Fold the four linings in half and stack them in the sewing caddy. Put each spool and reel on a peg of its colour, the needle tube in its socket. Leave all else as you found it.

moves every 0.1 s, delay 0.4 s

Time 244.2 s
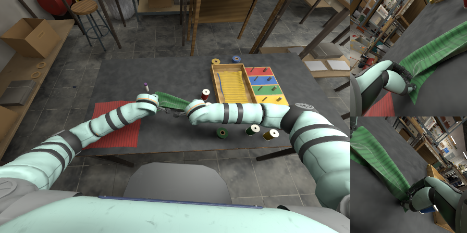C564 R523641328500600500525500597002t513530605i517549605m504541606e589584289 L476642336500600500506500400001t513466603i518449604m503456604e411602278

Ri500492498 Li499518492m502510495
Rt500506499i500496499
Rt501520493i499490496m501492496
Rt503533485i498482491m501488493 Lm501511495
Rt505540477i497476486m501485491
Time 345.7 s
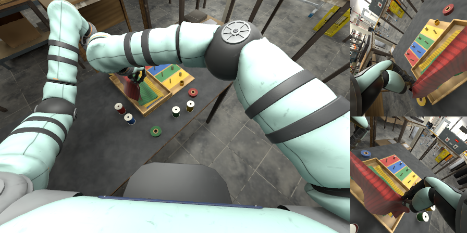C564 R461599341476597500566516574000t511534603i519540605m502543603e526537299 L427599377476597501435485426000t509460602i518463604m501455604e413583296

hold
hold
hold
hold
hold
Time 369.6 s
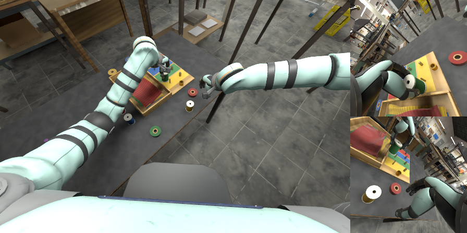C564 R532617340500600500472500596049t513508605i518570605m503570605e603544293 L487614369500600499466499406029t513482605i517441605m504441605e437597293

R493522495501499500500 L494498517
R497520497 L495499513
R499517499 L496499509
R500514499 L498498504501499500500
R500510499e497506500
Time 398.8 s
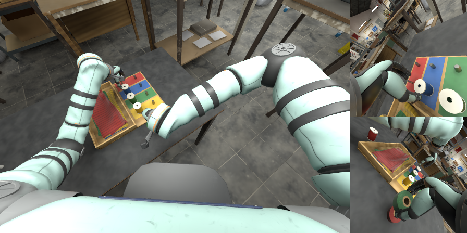C564 R477618302500600500439500579045t513506605i518563605m504563605e559551307 L435618359500600500503500400048t512492605i518431605m503431605e411605273

R499499508 L478500469499491501500
R497499513 L478500469499490500500
R495499517 L478500469499490500500
R494499522500501500500 L478501469499489501500
R493500526 L478501469500489501500
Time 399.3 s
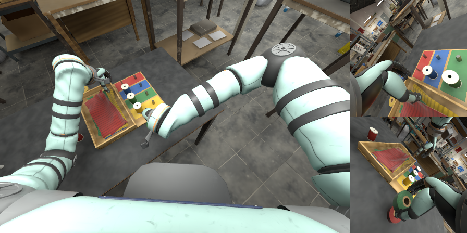C564 R477618303500600500439500579045t513506605i518563605m504563605e559552307 L425611345500600501514501401048t512492605i518431605m503431605e406607263

R492500528 L478500468500489500500
R491500531501501501500 L478500468499489500500
R491500533 L478501469499490500500
R491500532500501500500 L478501469499490500500
R491499532500502500500e486499499 L477500469499491501500
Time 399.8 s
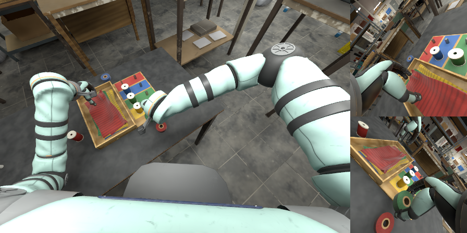C564 R474619314501600500440501580045t513506605i518563605m504563605e558551307 L412612329500600501533501406048t512492605i518431605m503431605e402610248

R490499532e484500498 L477500469500492501500
R491500532501501501500 L479502470500493500500
R492499530 L480504471499494500500
R492500528 L482509475
R493501525501501500500 L487517480500499501500
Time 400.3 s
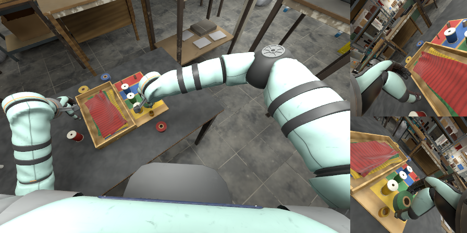C564 R468620332501600499441501581045t513506605i518563605m504563605e553552307 L400613312500600500550500413048t512492605i518431605m503431605e400610231

R494504522 L492522487
R495507518 L496522493
R496510513 L499521497e513505492
R498511509 L501519498
R499512504 L501516499
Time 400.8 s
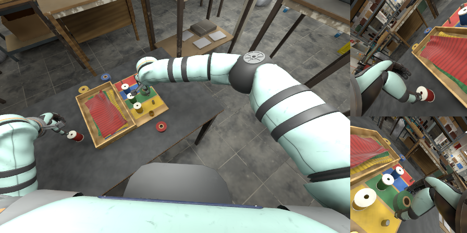C564 R463621349500600499442501582045t513506605i518563605m504563605e544555305 L389618298500600500557500418048t512492605i518431605m503431605e402608213

R500510500 L501513499
R501508499 L501510499
R501506499 L501507499
R501503498 L501504499
hold
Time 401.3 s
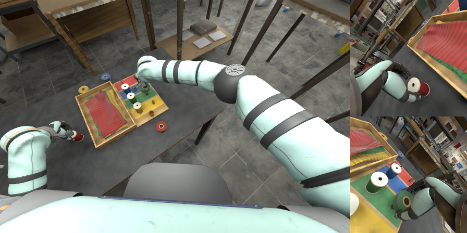C564 R461627356500600499443501582045t513506605i518563605m504563605e536561302 L388630296500600500557500418048t512492605i518431605m503431605e408610207

hold
R501498499
hold
R501499499 Lt500495500i500505500m500505500
R501500499
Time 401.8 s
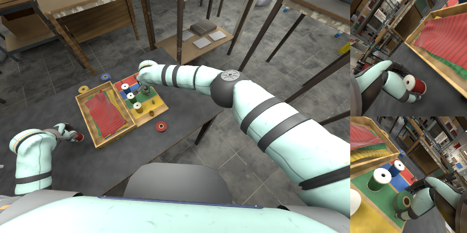C564 R461630356500600500443500582045t513506605i518563605m504563605e535563301 L388634296500600500557500418048t512492605i518431605m503431605e410610206

R501501499 L501498498t500495500i500505500m500505500
R501502499 Lt500495500i500505500m500505500
R501503499 Lt500496500i500505500m500505500
R502504499 Lt500496500i500505500m500505500
R502505499 Lt500496500i500502500m500505500
R501506499 Lt500501500i500499500m500505500
R501505498 Lt500496499i500503499m500501499
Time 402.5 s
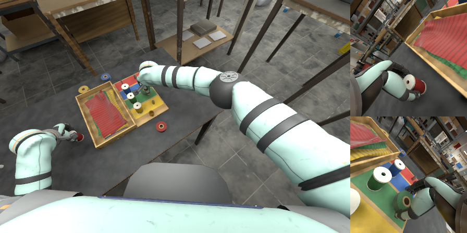C564 R461632357500600500443500582045t513506605i518563605m504563605e534564300 L388634296500600500557500418036t512486605i518437605m504437605e410610206

R501504498 Lt501489498i500507499m500502499
R501504499 Lt501484496i500509498m500503498
R501503499 Lt501485497m500504499
R501502498 Li499509498m500505498
hold
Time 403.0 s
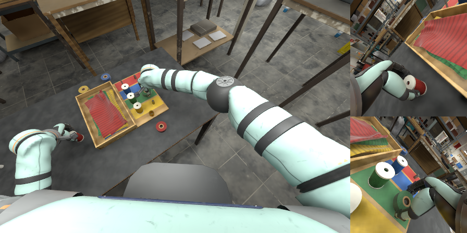C564 R461636357500600500443500582045t513506605i518563605m504563605e533566299 L388634296500600500557500418032t513485605i518439605m503442606e410610206

R501499499 Lt501489498i499508499m500505499
R501499499
Lt500489498
hold
hold
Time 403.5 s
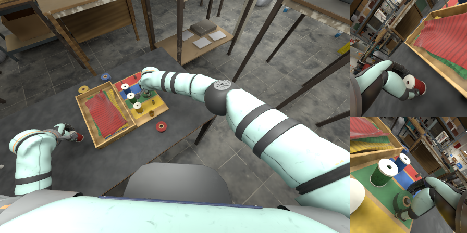C564 R461638357500600500443500582045t513506605i518563605m504563605e532568298 L388634296500600500557500418029t513482604i518440605m503441605e410610206

hold
hold
R501497498
hold
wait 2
Rt500509500i500495499m500497499 L500494499
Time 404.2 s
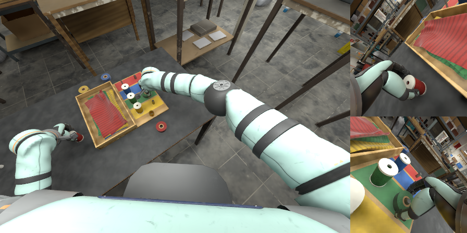C564 R461638357500600500443500582045t513506605i518563605m504563605e531568298 L388634296500600500557500418029t513483604i517440606m503441605e410610206

Rt499500500i500499500m500499500 L501489499
Rt500499500i500501500m500501500 L501484500
Rt500499500i500502500m500502500 L501481500
Rt500499500i500502500m500503500 L501476499
Rt500498500i500503500m500503500 L501473499
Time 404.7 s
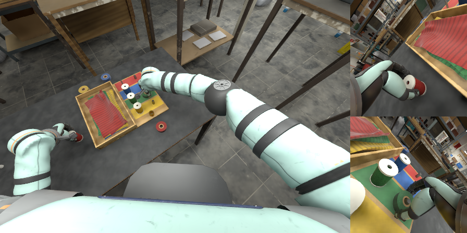C564 R461638357500600500443500582046t513505605i518564605m504564605e532568298 L388633296500600500557500418029t513483604i517441606m503441605e410610206

Rt500493500i500512500m500511500 L502470502
R501497499t500494500i500512500m500511501 L504469507500501500500t500488498i500508498
R501492499t500498500 L508474516500503500500t500486497i500509497m501505498
R501485498t500502500 L513482523500505500500
R502479499t500503500e508485508 L515490527500505500500i500508498
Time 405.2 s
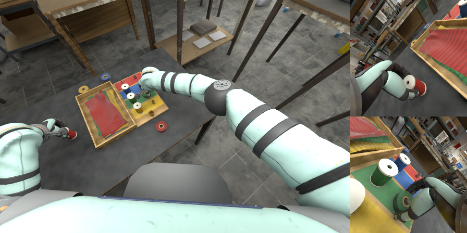C564 R461638357500600500443500582053t513502605i518567606m504568605e532568298 L388621296500600500557500418029t513483604i517441606m503441605e406609209

R502474499 L516495530500506500500t500485497i500509498
R502469498 L516498530500507500500t501484496
R502464497 L516498530500507500500t501483496m500506498
R508462495 L517498529500508500500
R516465492 L517499529501508499500i499510497
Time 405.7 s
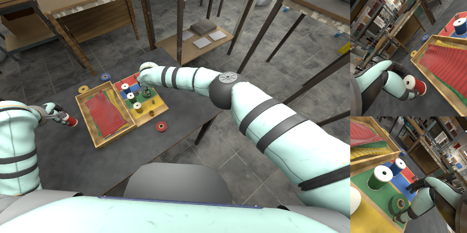C564 R461631357500600500443500582065t513500605i518578606m504578606e534564300 L394612308500600500551500414029t512483604i518441605m504441605e398608224

R525474488500501500500e532478509 L516498530501508499500
R532483484499503500500e536481507 L516498530501509500500
R535490482499504500500e537486505 L516498530501509500500
R537495482499505500500 L516498529501508500500
R537496482499506500500 L516498529501508500500
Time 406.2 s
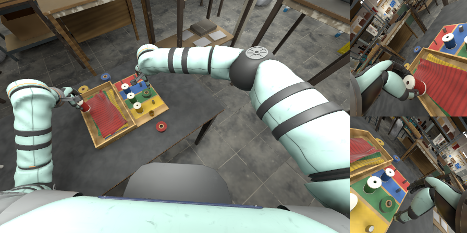C564 R466613354500600501443499582065t513500605i518578606m504578606e544552305 L402612325500600499538499408028t512483604i518441605m503441605e397608241

R537496481499506500500 L516498530501508500500
R537496481499506499500 L516499530501507500500
R537496482499507499500 L516499529501507500500t502484496i499510498
R537496482499507499500 L516498529501506500500
R537496482499507499500 L516498529501506500500
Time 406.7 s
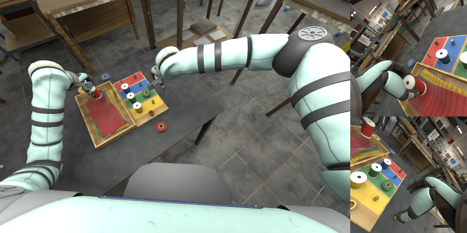C564 R485609345499600501451499587065t513500605i518578606m504578606e565544307 L411612342500600499523499403028t512483604i518441605m503441605e399606256

R537496482499507500500e529491490 L515499527501505500500
R537496482499507500500 L514499525501503500500
R535496482499506499500 L513499523
R534497483499505499500 L512501521501501500500
R531497485500504500500 L510504518
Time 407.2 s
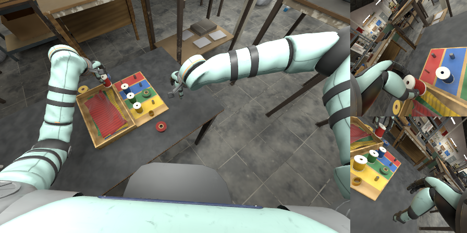C564 R505607335500600501462499593065t513500605i518578606m504578606e583540304 L419612359500600499511499401028t512482604i518441605m503441605e403602271

R528497486500504500500 L508506515
R525497487499503499500 L506508510
R522497489499502499500 L504510505
R518497490 L502510502
R515498492 L501509500
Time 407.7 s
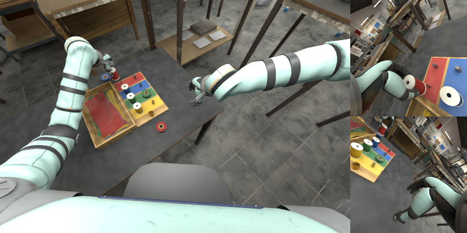C564 R522605327499600501471499596065t513500605i518578606m504578606e599537297 L425614371500600500508500400028t512482604i518441605m503441605e409598281

R513498494 L500506499
R510498494 L500504499
R505498496
hold
hold
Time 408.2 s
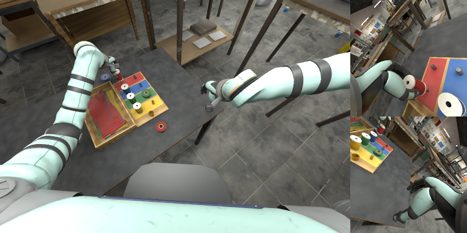C564 R533605322500600500474500597065t513500605i518578606m504578606e608536289 L426620374500600500508500400028t512482604i518441605m503441605e411598282

R500499499
hold
R500499499
R500500499 L499498498
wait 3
L501500499
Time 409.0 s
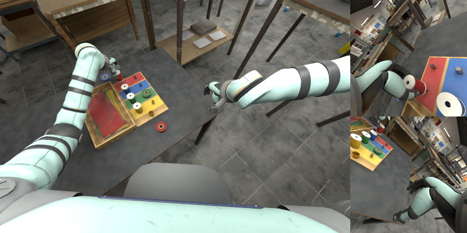C564 R535604321500600500474500597065t513500605i518578606m504578606e611535287 L426621374500600500509500400028t512482604i518441605m503441605e411599282

L501501499t503484496
L500502499
L500503499
L501504499t501487498i499509498m501505499
L501505499t500489498i499508498m501504499
L500506499
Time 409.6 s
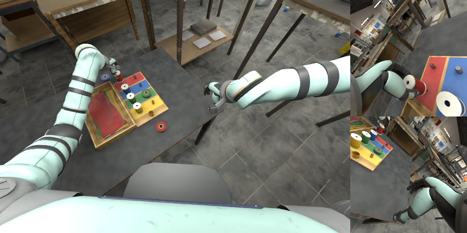C564 R535605321500600500474500597065t513500605i518578606m504578606e611535287 L426622374500600500509500400028t513482604i518441605m503441605e411599282

L500507499
L500507499
L500506499
L500505499
L501505499
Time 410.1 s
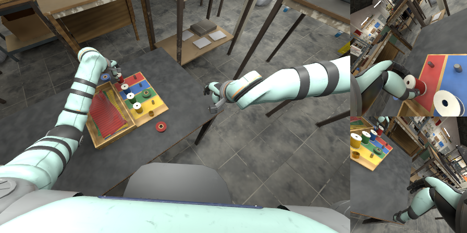C564 R535605321500600500474500597065t513500605i518578606m504578606e611535287 L426626374500600500509500400029t514483604i518441605m504442605e411600281

L501504499
L500503499
L500502499t499488498
hold
L500499499
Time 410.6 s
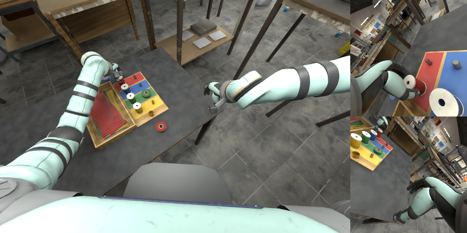C564 R535605321500600500474500597065t513500605i518578606m504578606e611535287 L426630374500600500509500400029t514483604i517441605m504442605e411601280

hold
hold
L500499499t500494499i500504499m500502499
Lt501500500i500501500m500501500
Lt500501500i500499500m500499500
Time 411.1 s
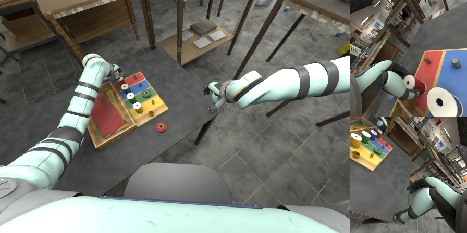C564 R535605321500600500474500597065t513500605i518578606m504578606e611535287 L426631374500600500509500400029t513483605i517441605m504442605e412601280

Lt500501500i500498500m500498500
Lt500502500i500498500m500497500
Lt500503500i500497500m500497500
Lt500508500i500492500m500491500
Lt500512500i500487500m500486500
Lt500512500i500485500m500485500
Li500490500
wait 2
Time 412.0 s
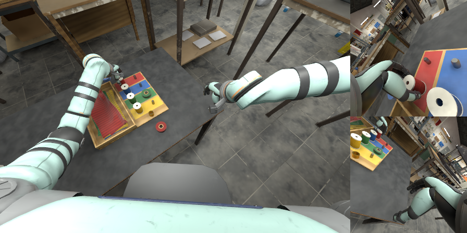C564 R535605321500600500474500597065t513500605i518578606m504578606e611535287 L426632374500600500509500400044t513490605i518434605m504434605e412601280

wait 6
L500495499
L500488499
L500479499
L499473499
L493472502500499500500
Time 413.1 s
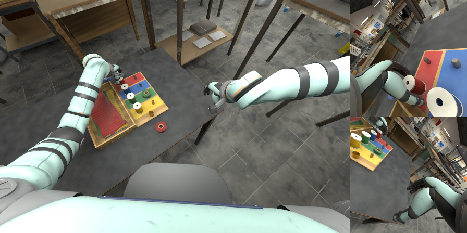C564 R535605321500600500474500597065t513500605i518578606m504578606e611535287 L426632374500600500509500400066t513500605i518421605m504421605e412601280

L482475508
L472484512500497500500
L466496515500495500500
L464503516500495500500
L463505516500495500500
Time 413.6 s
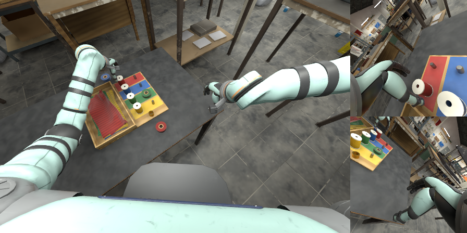C564 R535605321500600500474500597065t513500605i518578606m504578606e611535287 L425621375500600500509500400066t513500605i518421605m504421605e410598282

R500498499 L466509515501495500500
L473516512501495501500
L481522507501496501500
L490525503
L497525500
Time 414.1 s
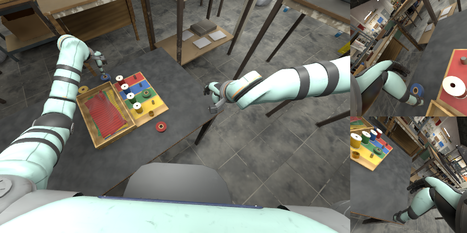C564 R535605321500600500474500597065t513500605i518578606m504578606e611535287 L407620383500600499517499401066t513500605i518421605m504421605e407590288

L500522499
L501519499
L501515499500499500500
L500511498
L500508498
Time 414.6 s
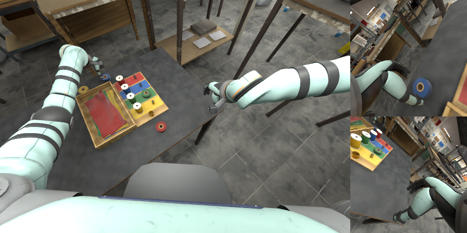C564 R535605321500600500474500597065t513500605i518578606m504578606e611535287 L398632387500600500522500402066t513500605i518421605m504421605e408587291

R500499499 L501504498
hold
hold
L500498499
hold
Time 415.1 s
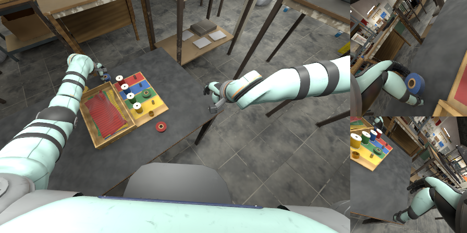C564 R535605321500600500474500597065t513500605i518578606m504578606e611535287 L398641387500600500523500403066t513500605i518421605m504421605e411588292

hold
Lt500496500i500505500m500505500
hold
Lt500496500i500505500m500505500
Lt500496500i500505500m500505500
Lt500496500i500505500m500505500
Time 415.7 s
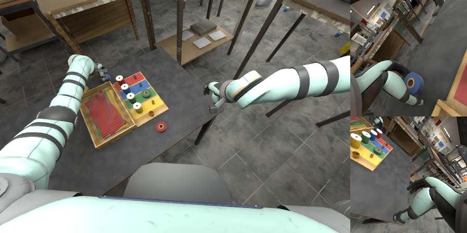C564 R535605321500600500474500597065t513500605i518578606m504578606e611535287 L398642388500600500523500403066t513500605i518421605m504421605e411588292

Lt500496500i500505500m500505500
Lt500496500i500505500m500505500
Lt500496500i500505500m500505500
Lt500501500i499500500m500505500
Lt500498500i500501500m500501500
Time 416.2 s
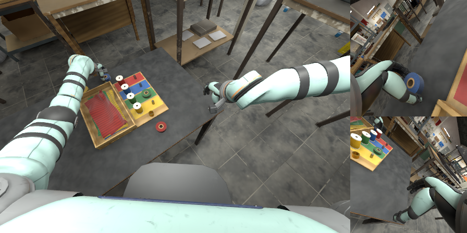C564 R535605321500600500474500597065t513500605i518578606m504578606e611535287 L398641388500600500523500403053t513495605i518429605m504429605e411588292

Lt500491499i500505499m500501499
Lt501483499i500510499m500503499
Lt501483498i500510499m500505499
Lt501482498i500512499m500507499
Li499513498
hold
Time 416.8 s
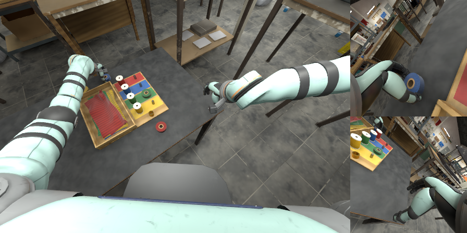C564 R535605321500600500474500597065t513500605i518578606m504578606e611535287 L398641388500600500523500403046t513492604i518433605m504434605e411588292

hold
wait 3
L501495498
L501489498
L500482498
L500476499
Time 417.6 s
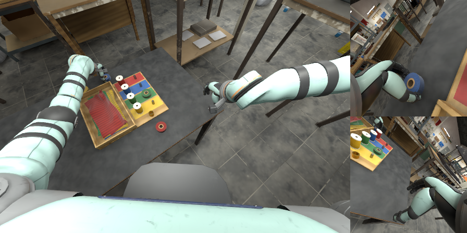C564 R535605321500600500474500597065t513500605i518578606m504578606e611535287 L398642388500600500523500403044t513491605i517434605m503435605e411588292

L501470499
L501465499
L506463497500501500500
L515464494500504500500
L526473491500506500500
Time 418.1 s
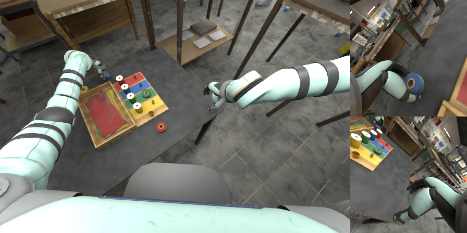C564 R535605321500600500474500597065t513500605i518578606m504578606e611535287 L397635387500600500523500403044t513491605i517434605m503435605e409588291

L535486489500507500500
L540495487499507500500
L542499487499508500500
L542500487500509499500
L542500486500509499500
